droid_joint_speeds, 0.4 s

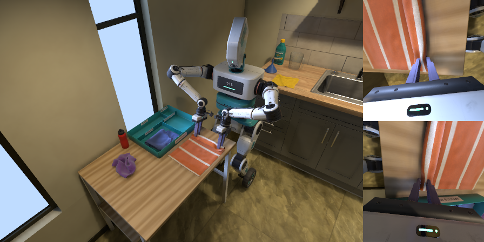R joints 109 25 -128 126 -111 59 16, 393 -107 22, 28 0 -96, 96 0 28, 20. L joints 99 29 -117 124 66 -69 11, 397 99 22, 28 -1 -96, -96 0 -28, 21. Torso joints 331. Base. Camera 1356 675 1132, -56 -55 -62, -65 75 -7

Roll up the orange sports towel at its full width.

[-0.04, -0.02, -0.04, 0.13, -0.36, 0.10, 0.29, 0.94, -0.03, -0.04, -0.05, 0.09, -0.29, -0.08, 0.22, 0.93, 0.000, 0.000, 0.000, 0.000]
